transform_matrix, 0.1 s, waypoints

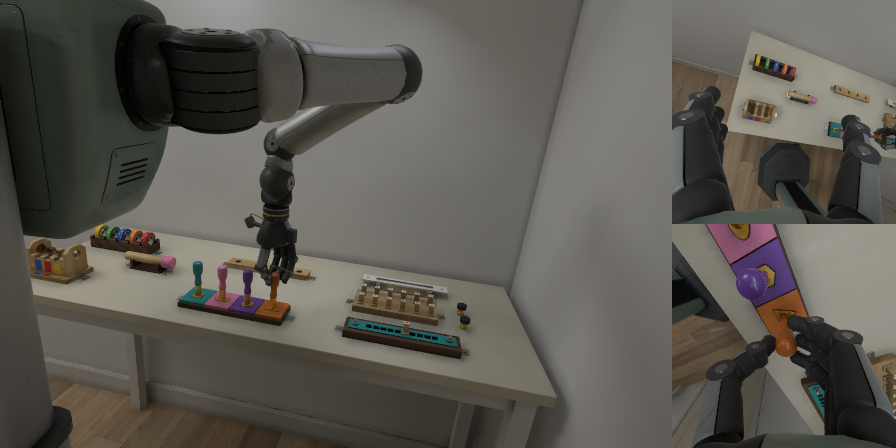R 416 -237 107, 1 0 -100, 90 -44 1, 18, tips 0 -17 144, 23 12 145, 0 19 147, -23 13 146. L 432 383 439, 62 -18 -77, 2 -97 25, 126, tips 0 76 145, 23 -74 147, 0 -74 147, -23 -74 147. Base. Camera -411 -427 520, 95 6 -30, 9 -99 9
right matrix: 0.439 0.899 0.008 0.416 0.899 -0.439 -0.002 -0.237 0.002 0.008 -1.000 0.107; gripper: 0.018; thumb: 0.000 -0.017 0.144; index: 0.023 0.012 0.145; middle: 0.000 0.019 0.147; ring: -0.023 0.013 0.146
left matrix: 0.788 0.021 0.615 0.432 0.168 -0.969 -0.182 0.383 0.592 0.247 -0.767 0.439; gripper: 0.126; thumb: 0.000 0.076 0.145; index: 0.023 -0.074 0.147; middle: 0.000 -0.074 0.147; ring: -0.023 -0.074 0.147
base: 0.000 0.000 0.000

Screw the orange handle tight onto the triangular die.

right matrix: 0.445 0.896 0.008 0.416 0.896 -0.445 0.000 -0.236 0.004 0.007 -1.000 0.107; gripper: 0.002; thumb: 0.000 -0.002 0.137; index: 0.023 0.006 0.143; middle: 0.000 0.003 0.141; ring: -0.023 0.006 0.143
left matrix: 0.788 0.021 0.616 0.432 0.168 -0.969 -0.182 0.383 0.593 0.246 -0.767 0.439
base: 0.000 0.000 0.001
